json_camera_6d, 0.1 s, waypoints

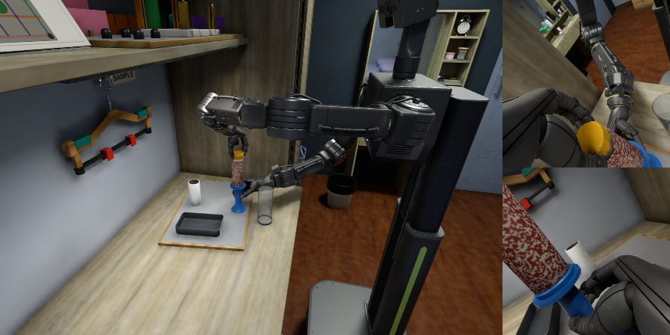R -48 101 1038, -60 57 -56, -78 -28 55, 18, tips 12 22 104, 19 52 106, 6 53 105, -9 36 47, -18 35 43. L -47 -47 957, -1 89 45, -65 34 -68, 36, tips 12 -15 105, 20 -63 105, 6 -64 106, -9 -34 56, -18 -32 50. Base. Camera 634, 1 -89 -45
{"right": {"position": [-0.048, 0.101, 1.038], "rotation": [-0.156, -0.774, -0.614, -0.783, -0.282, 0.555], "gripper": 0.018, "thumb": [0.012, 0.022, 0.104], "index": [0.019, 0.052, 0.106], "middle": [0.006, 0.053, 0.105], "ring": [-0.009, 0.036, 0.047], "little": [-0.018, 0.035, 0.043]}, "left": {"position": [-0.047, -0.047, 0.957], "rotation": [0.764, 0.293, -0.575, -0.645, 0.340, -0.685], "gripper": 0.036, "thumb": [0.012, -0.015, 0.105], "index": [0.020, -0.063, 0.105], "middle": [0.006, -0.064, 0.106], "ring": [-0.009, -0.034, 0.056], "little": [-0.018, -0.032, 0.050]}, "base": [0.000, 0.000, 0.000]}

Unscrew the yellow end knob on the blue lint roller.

{"right": {"position": [-0.048, 0.102, 1.039], "rotation": [-0.154, -0.771, -0.618, -0.782, -0.287, 0.553], "gripper": 0.003, "thumb": [0.007, 0.050, 0.093], "index": [0.017, 0.036, 0.099], "middle": [0.005, 0.042, 0.100], "ring": [-0.009, 0.036, 0.047], "little": [-0.018, 0.035, 0.042]}, "left": {"position": [-0.048, -0.046, 0.957], "rotation": [0.999, 0.026, -0.043, -0.050, 0.445, -0.894], "gripper": 0.021, "thumb": [0.013, -0.024, 0.102], "index": [0.019, -0.057, 0.104], "middle": [0.006, -0.058, 0.104], "ring": [-0.009, -0.034, 0.053], "little": [-0.017, -0.032, 0.049]}, "base": [0.000, 0.000, 0.000]}
